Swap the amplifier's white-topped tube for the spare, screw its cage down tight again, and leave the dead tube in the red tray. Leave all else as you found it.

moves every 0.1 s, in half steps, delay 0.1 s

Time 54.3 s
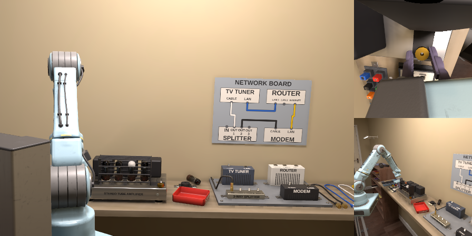C508 R420617610542590512529499404029e411507555

R478500486
R493500494
hold
R498500501501498502500
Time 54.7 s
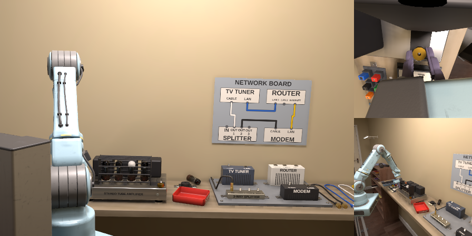C508 R419617608542590512529499404024e410506554

R498498501501488502500
R497496499500476500500
R496494500500462500500
R495492498500456500500
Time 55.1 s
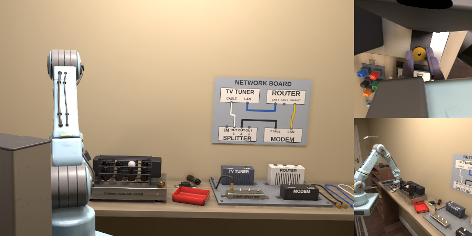C508 R418617608540590516537500407024e410505553

R497492497500464500500
R497494499499476498500
R500500500
R500500500500498500500
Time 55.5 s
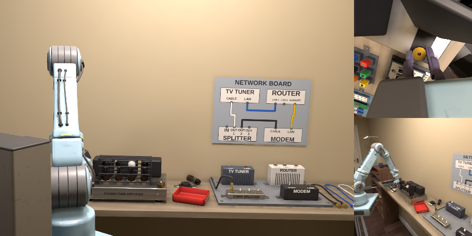C508 R417616608535590526560500420024e411503549

hold
hold
R500492500
R500486496
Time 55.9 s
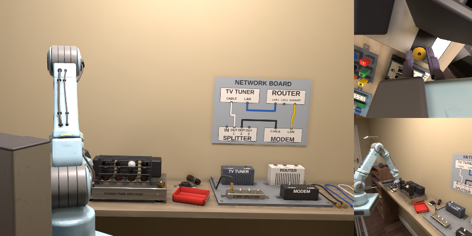C508 R417616608535590526560500420024e411503549

R502488479
R501496462
R501510458
R501522464
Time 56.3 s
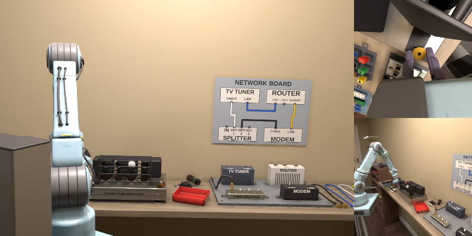C508 R418614603535590526560500420024e412500546

R502526479
R499522494e495510513
R500512500
hold
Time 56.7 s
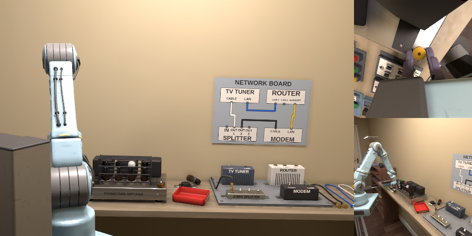C508 R418619598535590526560500420024e409501546

hold
R500504500500500500510
R500504500500500500508
hold
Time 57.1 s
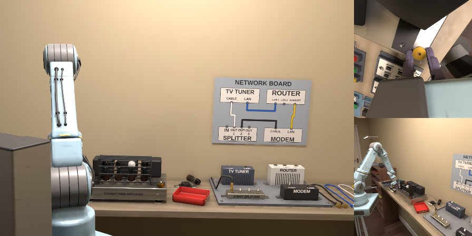C508 R418619598535590526560500420026e409501547

hold
R496494500
R490478498
R489456496500504504539
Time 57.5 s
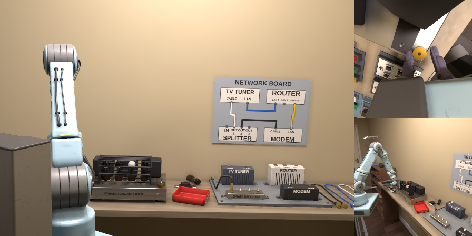C508 R417619598535590526560500420032e409501546

R494432496499510512500
R509416500498516514500
R528408509497520517500
R548414518496522520500
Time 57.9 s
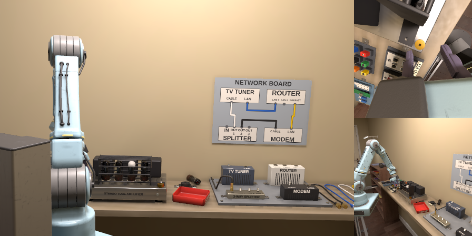C508 R417605598531592523554503416058e417494537

R560424526496522520500
R571436531494524520500
R577450535494526520500
R586468540492528521500
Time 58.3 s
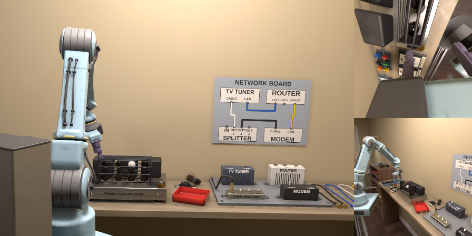C508 R429588603520597515538507408071e429490530

R590488543489530520500
R582510540491530519500
R567530531492526517500
R544534520492520512500
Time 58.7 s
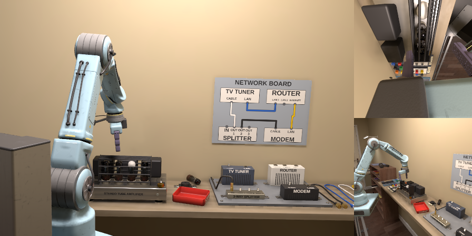C508 R448584612507600505515504401071e439494538

R520528511494514507500
R508518503497508503500
hold
hold
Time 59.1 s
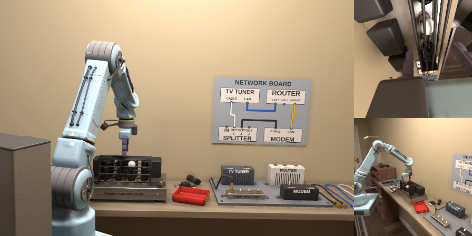C508 R454590615500600500504500400071e443499544

hold
R498518496500500500500
R499536492
R500546496
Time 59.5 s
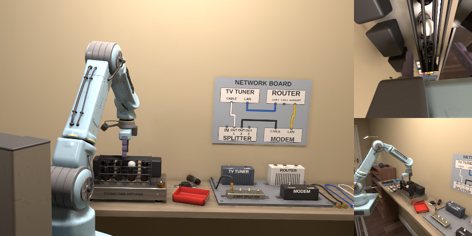C508 R454592614500600500504500400071e444499545

R499546498
R499536494
R500524489
R500512491
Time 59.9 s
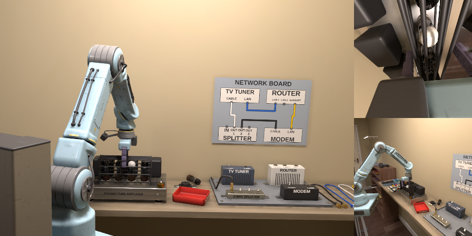C508 R454601613500600500504500400071e444501548

R501504497
hold
R500500500500500500460
R500500500500500500460
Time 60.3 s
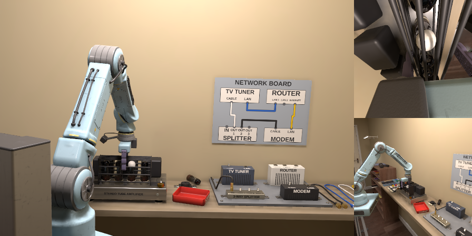C508 R454603612500600500504500400071e445501548

R500500500500500500460
R500500500500500500460
R500500500498500501490
R499500498500500500490
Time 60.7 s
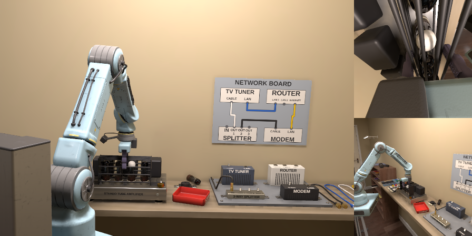C508 R454603612500600500503500400055e445501548

R499498498500500500490
R499488498
R500480500
hold
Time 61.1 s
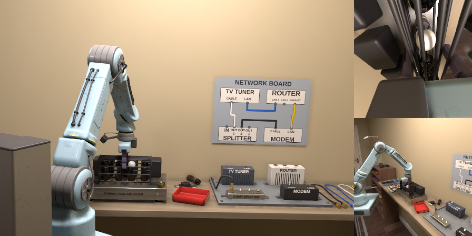C508 R454602612500600500503500400054e444501548

R500492500
hold
hold
R500478500
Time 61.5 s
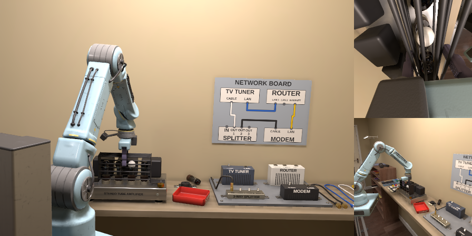C508 R454600612500600500503500400054e444501547

R500454500
R501428497
R500416496
R501420473
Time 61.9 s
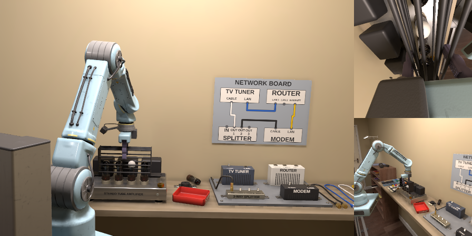C508 R454591612500600500503500400054e443498543

R501440445
R503470420
R504502412
R503542428
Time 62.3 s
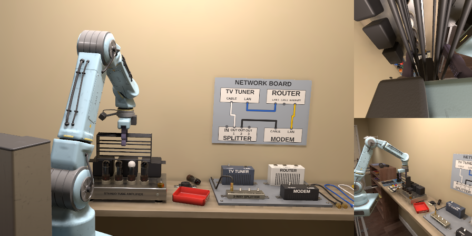C508 R455579598500600500503500400054e440489526

R501572453
R501590478
R501596493e525522550
R500596500
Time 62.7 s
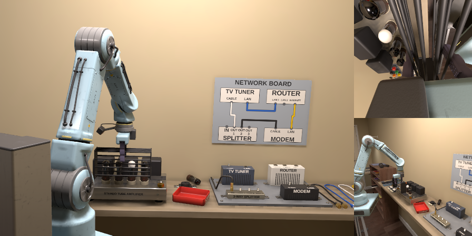C508 R455592590500600500503500400054e441490528

R500592500
R497572499
R499552498
R500536500
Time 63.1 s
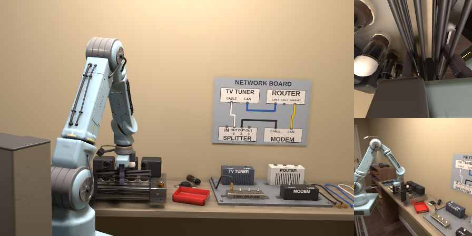C508 R455612590500600500504500400054e445497540

R500526500
R500512500
hold
hold
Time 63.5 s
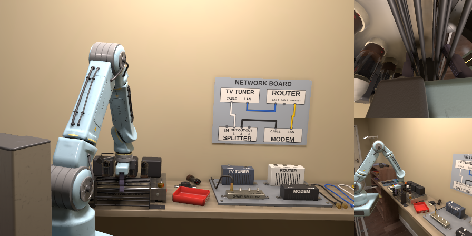C508 R455618590500600500504500400054e446499545

R500502500500500500513
hold
hold
hold
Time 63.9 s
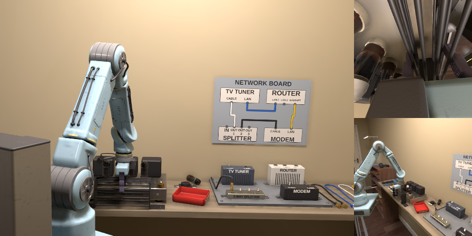C508 R455618590500600500504500400061e446500545

hold
hold
R501492502
R501478506
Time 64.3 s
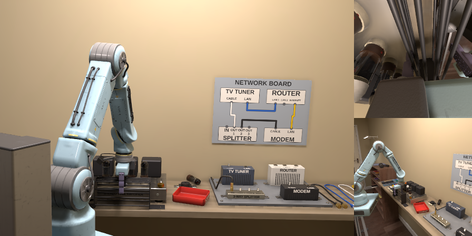C508 R455618590500600500504500400067e446500545

R500460509501498502500
R498444505503494503500
R498440505510478508500
R498448510519456518500
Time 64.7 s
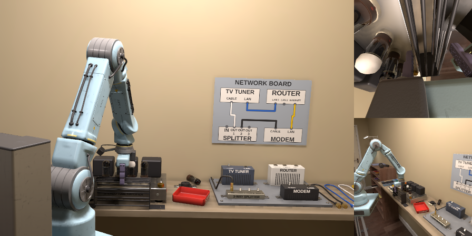C508 R454608591498600502508502400067e446496540

R498458516526444519469
R497464519532442516500
R496466521537442509500
R502470523540442502500
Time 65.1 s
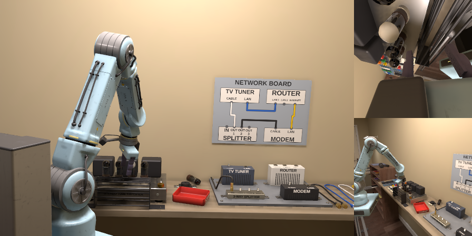C508 R454599595481597518545525414054e454493529

R500474524541444494500
R501478526542446485500
R504482524542450477500
R504486523543454469500
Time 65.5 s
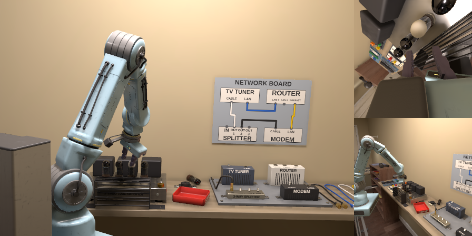C508 R454594600476589538577541452036e463493521

R505492522540458462500
R505500522537462455500
R504506518533468452500
R505512511527474457500
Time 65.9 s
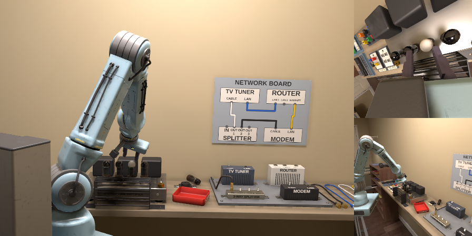C508 R455593605487581557597523490036e467494518

R503514507519482465500
R502512505512490477500
R501506502506496489500
hold
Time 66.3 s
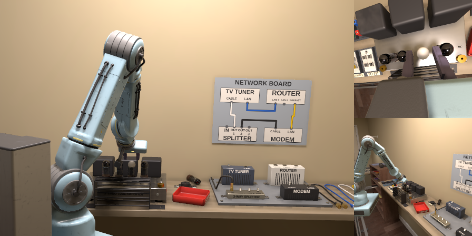C508 R456595607497575567600501504036e462493522

R502502499
hold
hold
R501512502
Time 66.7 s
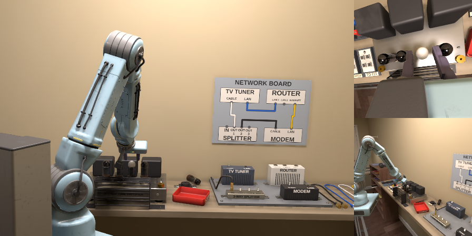C508 R456595607497574567600500504036e462493523

R501524502
R501530502
R502530499499500498500
R504524500
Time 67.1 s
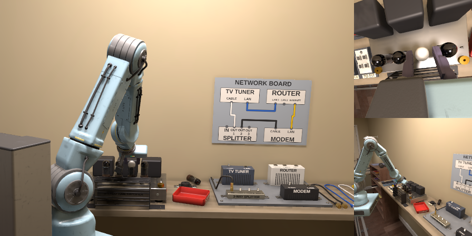C508 R456600607498574567600500504036e464495526

R507516501500500500463
R504508500
hold
hold
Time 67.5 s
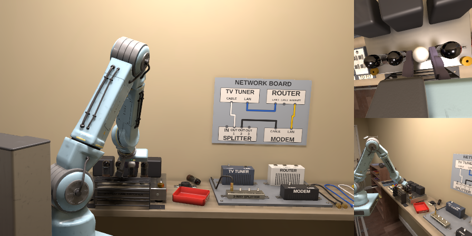C508 R457603607497574567600500504028e466497529

hold
hold
R502500499
R502492499
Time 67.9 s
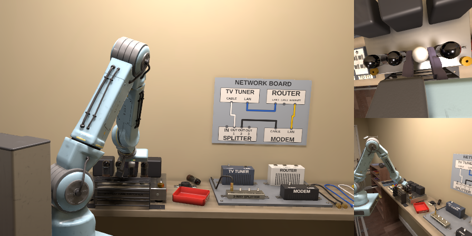C508 R457603607497574567600500504027e466497529

R502482499
R502474499
R500474500
R500462500497502503500
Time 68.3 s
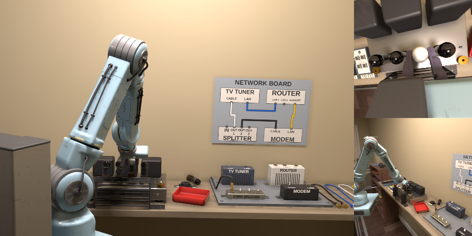C508 R457600607498574567600500504027e464495526

R502452495494506507500
R514458483488512517500
R525468469479520527500
R540476458475526533500
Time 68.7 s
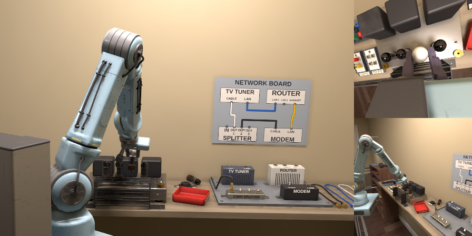C508 R460590603494580560599512493027e463491515

R556486448472532539500
R573496443468540545500
R582508448466544546500
R585518459465546544500
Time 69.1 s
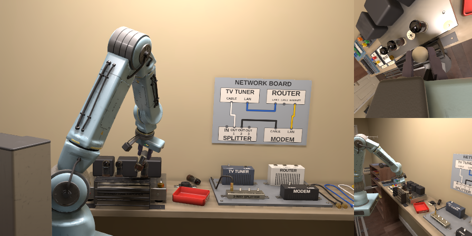C508 R473588593484588545587534465027e468492508

R589526473467546543500
R590530486468546541500
R590536499468548541500
R586540511466548542500
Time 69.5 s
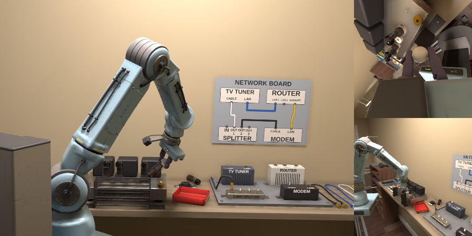C508 R492594588468590531555544429027e480498511

R586544525466546542500
R582546535468544541500
R573548546470542540500
R568550553472540539500
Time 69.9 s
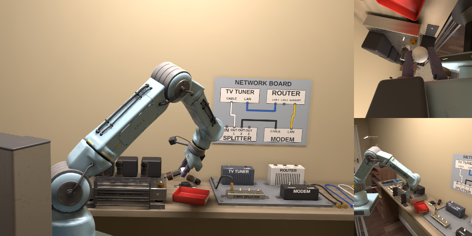C508 R512605595448582522508531405027e500520527

R560554556473536537500
R551554554474532536500
R536550545477526532500
R522544534482522528500
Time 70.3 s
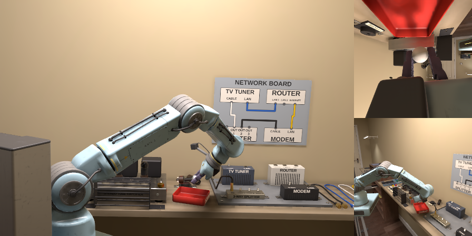C508 R523615606434572521481511402027e508539538

R511532519487514519500
R503520507494508511500
R501508502498504505500
hold
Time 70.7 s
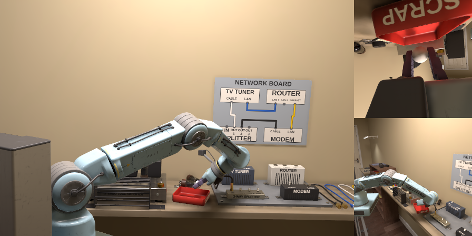C508 R525622609427565522471500404027e512554544

R500500500
hold
R501504497
R499518494500502500500
R499534492499502503500
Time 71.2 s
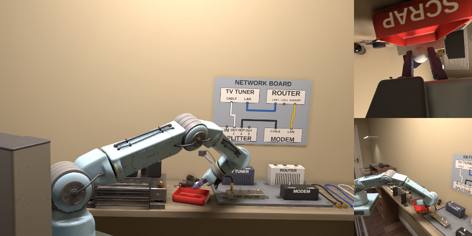C508 R525622609427565522471500404027e512555544

R499538494499502503500
R501536497
R500526500
R501516502500500500510
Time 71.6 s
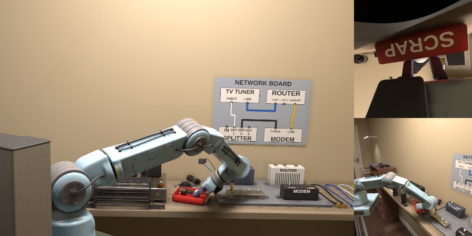C508 R525630608427564523470499405027e513559543

R500508500500500500508
hold
hold
hold
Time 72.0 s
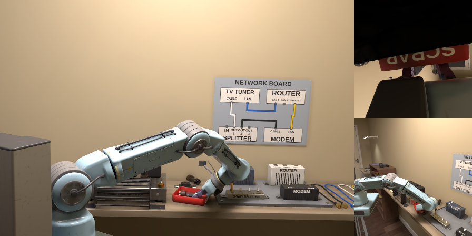C508 R525632608427564523470499405035e513560544

hold
R500482500
R501462502500502500500
R500446511501508497500
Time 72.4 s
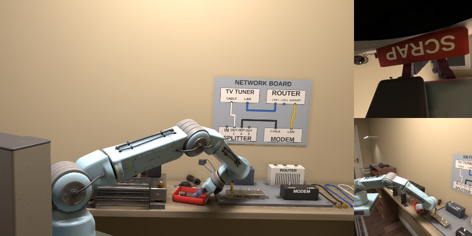C508 R525629608427564523470499405035e513559544

R503442527500516496500
R508450560499526494500
R513466591500534491500
R513482606500536491500
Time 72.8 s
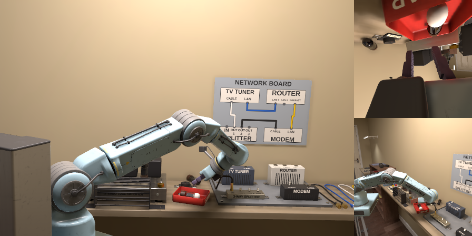C508 R526618618434567534455501411035e510551544

R516492607501538493500
R517502611504538494500
R516512609504538494500
R516522594505534496500
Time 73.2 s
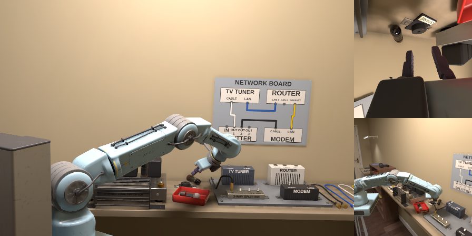C508 R529617641449569551433505426035e504557555

R514528575505530498500
R511528543504522498500
R505522520503514497500
R502514505501508497500
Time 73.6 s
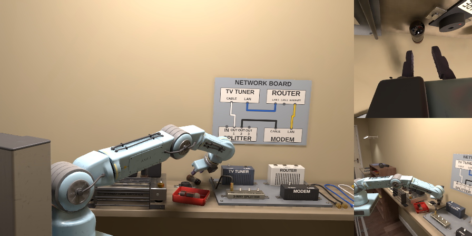C508 R531622654461569561420508441035e500567562

hold
hold
hold
R498486505502504504500
R496472511501508506504
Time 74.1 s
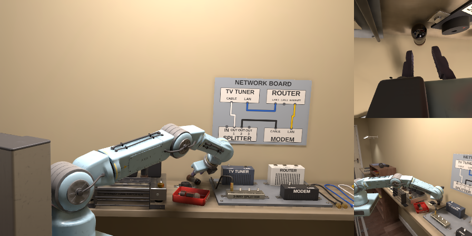C508 R532623655463569562419509442035e500566562

R492462517502514510500
R488460523501518513500
R491476519500516511500
R493496514501512508500
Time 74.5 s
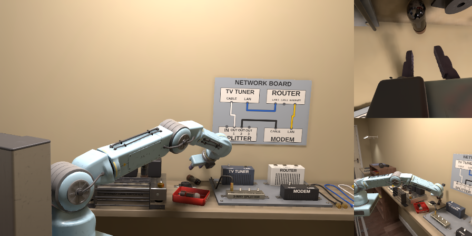C508 R530615658465566567413503451039e499562562

R499504507502508505500
R501500502
hold
hold
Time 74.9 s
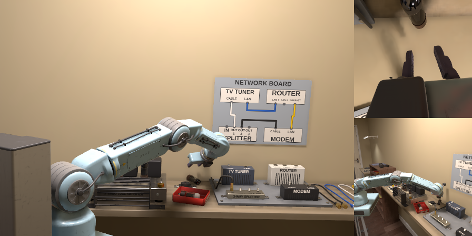C508 R529615660466564570410500456039e498561562

R497502499501494493500
R494506496501488487497e503496492
R492522497503486483500
R494536496503484481500
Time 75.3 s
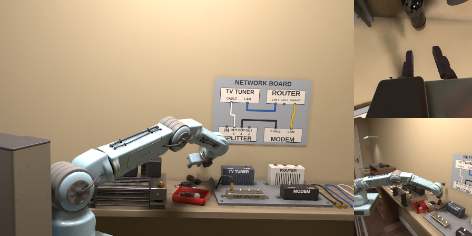C508 R528616660467565568413506451036e499560562

R495534498502486484500
R497522499502492490500
R500512500500496496500
hold
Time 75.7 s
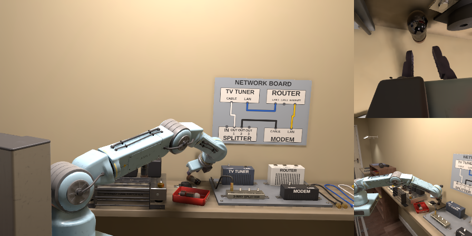C508 R528622659468567567418516445036e499562562

hold
hold
R503514501501500502500
R505528502
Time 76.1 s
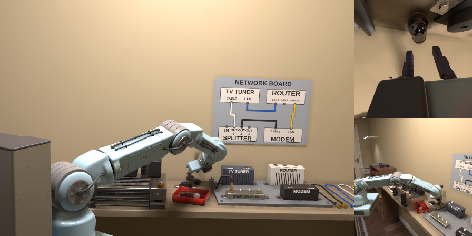C508 R528623660468568566419516444036e499563562

R505536502
R503532503
R500526500
R497520497
